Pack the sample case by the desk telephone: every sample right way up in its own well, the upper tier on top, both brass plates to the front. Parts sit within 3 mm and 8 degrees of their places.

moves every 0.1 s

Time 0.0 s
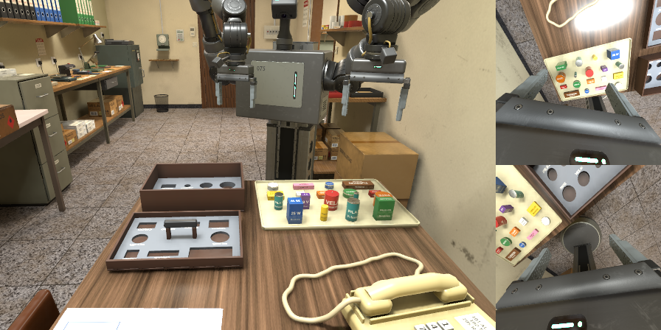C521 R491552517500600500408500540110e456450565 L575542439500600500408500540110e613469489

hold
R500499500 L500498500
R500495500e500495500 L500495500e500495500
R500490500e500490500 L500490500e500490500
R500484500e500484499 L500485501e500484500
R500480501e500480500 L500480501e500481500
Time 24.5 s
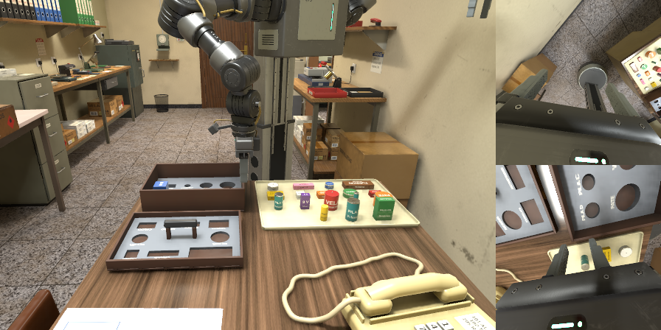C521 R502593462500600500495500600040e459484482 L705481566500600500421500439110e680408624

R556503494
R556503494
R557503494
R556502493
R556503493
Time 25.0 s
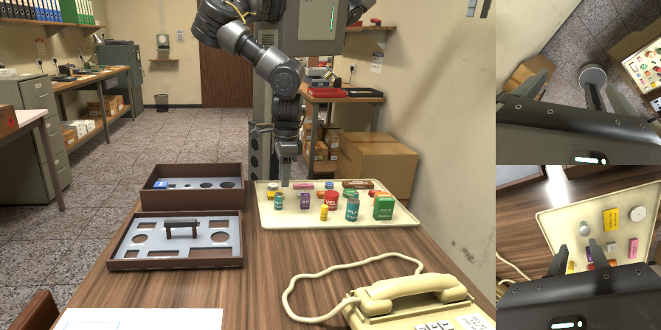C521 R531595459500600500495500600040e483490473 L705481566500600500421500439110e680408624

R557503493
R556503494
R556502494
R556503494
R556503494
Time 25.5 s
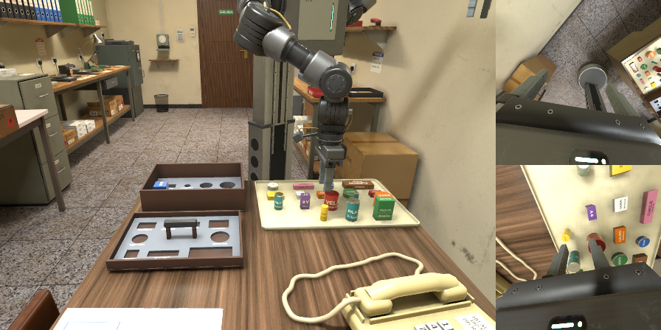C521 R560596455500600500495500600040e511494470 L705481566500600500421500439110e680408624

R556503494
R556502493
R555502493
R555503494
R546503495
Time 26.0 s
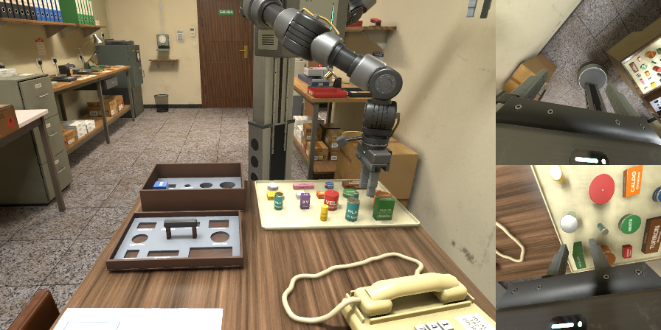C521 R588598452500600501495499600040e543498479 L705481566500600500421500439110e680408624

R533502496
R520501497
R511500498
R505500498
hold
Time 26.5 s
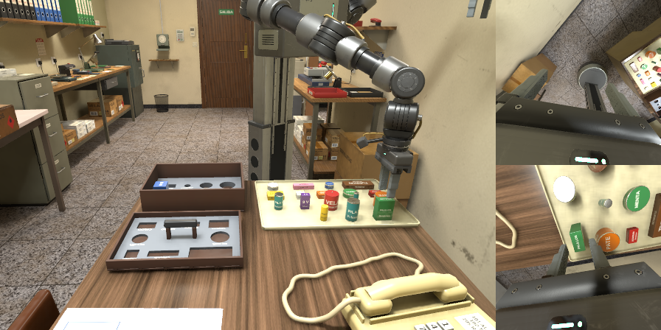C521 R599598451500600500495500600040e560501489 L705481566500600500421500439110e680408624

hold
hold
R500501500
R500510500
R500519501
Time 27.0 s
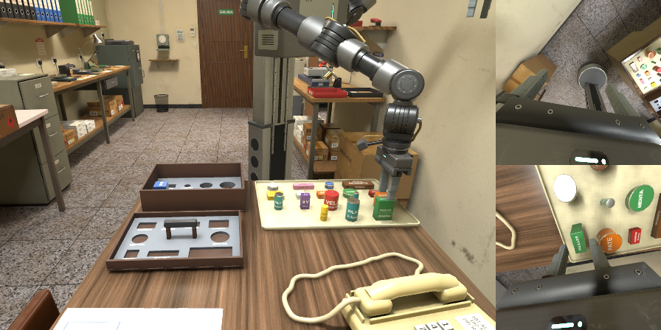C521 R598601450500600500495500600040e561502491 L705481566500600500421500439110e680408624

R501522501
R501518500
R500513500
R500508500
hold
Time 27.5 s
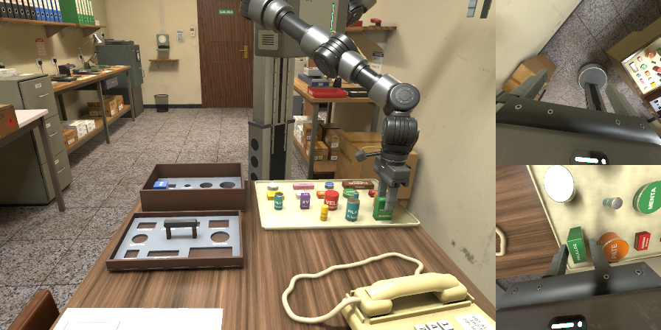C521 R599608451500600500495500600040e565510498 L705481566500600500421500439110e680408624

hold
hold
R500500500500500500476
hold
hold
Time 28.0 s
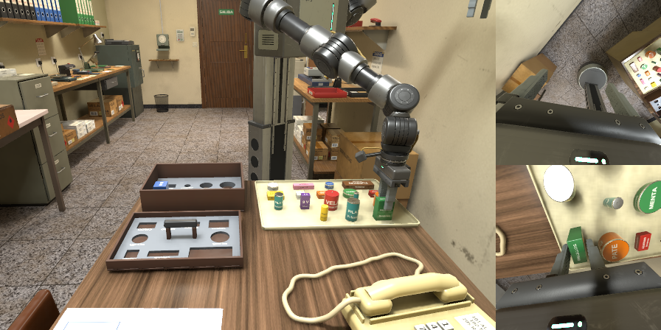C521 R599608451500600500495500600031e565511498 L705481566500600500421500439110e680408624

hold
hold
hold
hold
R500500500500500500504
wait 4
R498490500e494486486
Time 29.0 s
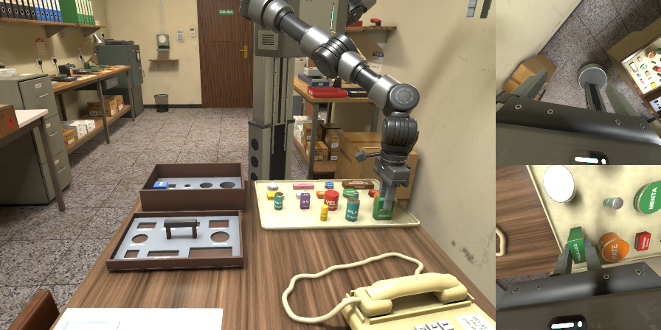C521 R599608451500600500495500600023e565511498 L705481566500600500421500439110e680408624

R496479500e483470469
R491467501
R484463504
R475462506
R462467510
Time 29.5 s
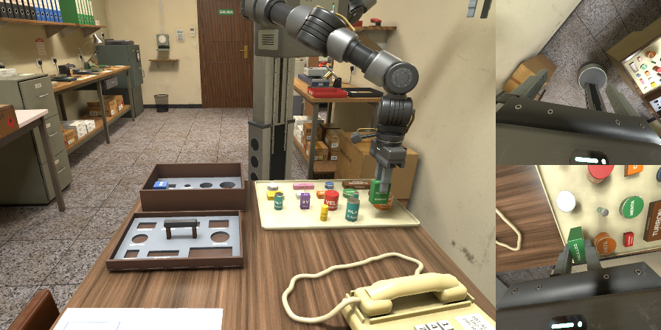C521 R593594452500600500494500600023e547493479 L705481566500600500421500439110e680408624

R452474512
R445482513
R442490514
R442496514
R442499515
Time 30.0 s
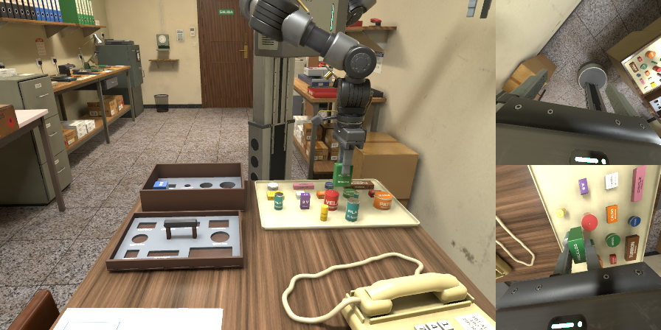C521 R566585458500600499494501600023e514486469 L705481566500600500421500439110e680408624

R442500515
R442500515
R442500514
R441501514
R442501514
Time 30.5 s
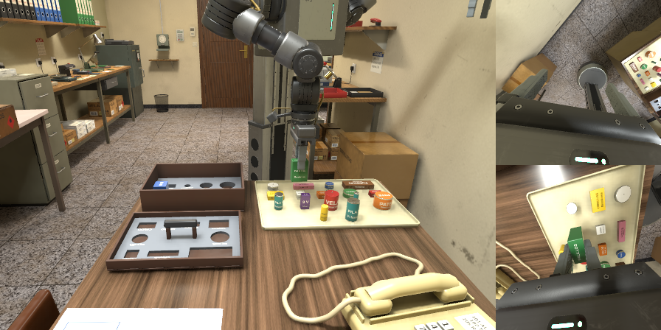C521 R536585466500600500494500600023e485484471 L705481566500600500421500439110e680408624

R443501514
R443501514
R443501514
R443500514
R443500514
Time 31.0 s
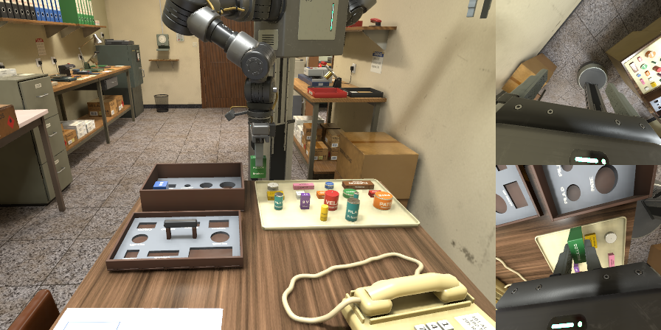C521 R507586473500600500494500600023e458481482 L705481566500600500421500439110e680408624

R443500514
R442501514
R443501514
R443500514
R443500514
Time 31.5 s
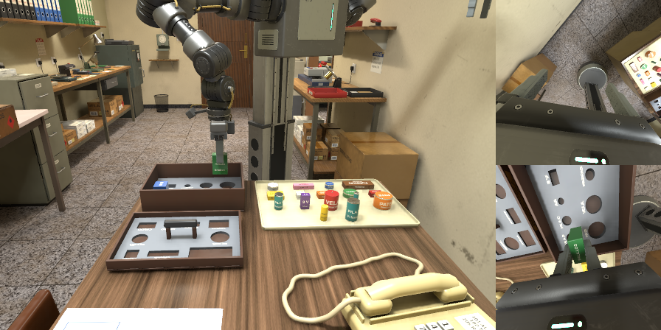C521 R478586480500600500494500600023e436476500 L705481566500600500421500439110e680408624

R444500514
R443500514e473488537 Le500500499
R443500514e476489537
R444501513e481490533
R450501512e486490526
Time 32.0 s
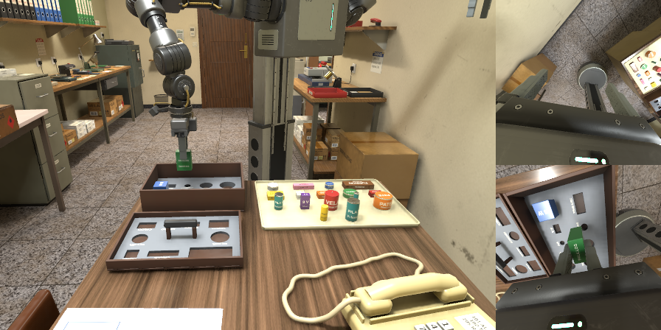C521 R449586487500600500494500600023e424469518 L705481566500600500421500439110e680408624

R461500510
R476499505
R486500503
R493500501
hold
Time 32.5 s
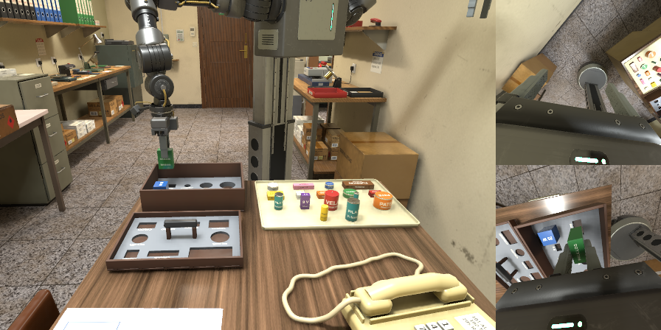C521 R436586490500600500494500600023e421467524 L705481566500600500421500439110e680408624

hold
hold
R500508501
R500517500
R500527500e513507475
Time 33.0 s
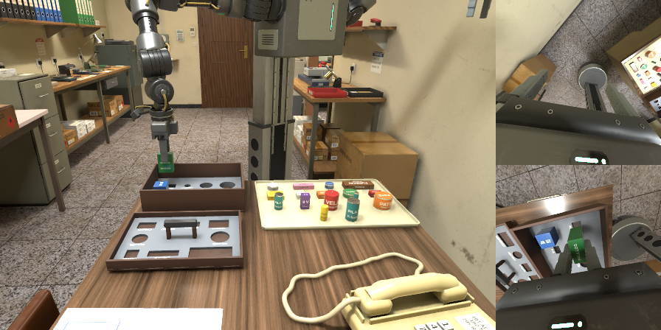C521 R436591490500600500494500600023e422468521 L705481566500600500421500439110e680408624

R500531500e517509469
R500527501e515509473
R501518500e511508482
R501510501e506504489
R500505501
